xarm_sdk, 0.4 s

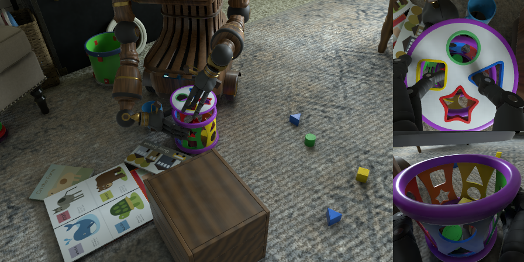R 329 69 116, -37 90 -24, 93 38 0, 126, tips 0 -81 141, 23 82 142, 0 77 145, -23 77 145. L 306 113 217, 4 -50 -87, -100 -8 0, 41, tips 0 32 145, 23 -78 145, 0 -27 146, -23 -95 136. Camera 1369 489 1070, -70 -25 -67, -27 96 -8
right.set_servo_cartesian([329.1, 68.5, 116.0, -179.7, -76.2, 111.9])
right.set_gripper_position(850)
right.move_thumb(0.0, -81.2, 141.4)
right.move_index(23.0, 82.1, 142.2)
right.move_middle(0.0, 77.1, 145.2)
right.move_ring(-23.0, 77.1, 145.1)
left.set_servo_cartesian([306.1, 112.7, 217.3, -179.9, -30.1, -85.7])
left.set_gripper_position(279)
left.move_thumb(0.0, 32.1, 144.7)
left.move_index(23.0, -78.3, 144.6)
left.move_middle(0.0, -26.9, 146.3)
left.move_ring(-23.0, -95.1, 135.6)

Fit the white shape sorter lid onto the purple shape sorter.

right.set_servo_cartesian([329.0, 68.6, 116.0, -179.9, -76.2, 112.2])
right.move_thumb(0.0, -75.5, 144.2)
right.move_index(23.0, 79.5, 143.4)
right.move_middle(0.0, 73.8, 146.5)
right.move_ring(-23.0, 71.5, 147.1)
left.set_servo_cartesian([309.1, 112.8, 206.0, -179.3, -28.5, -86.0])
left.set_gripper_position(180)
left.move_thumb(0.0, 19.9, 141.9)
left.move_index(23.0, -78.0, 144.7)
left.move_middle(0.0, -10.9, 141.4)
left.move_ring(-23.0, -89.6, 139.6)
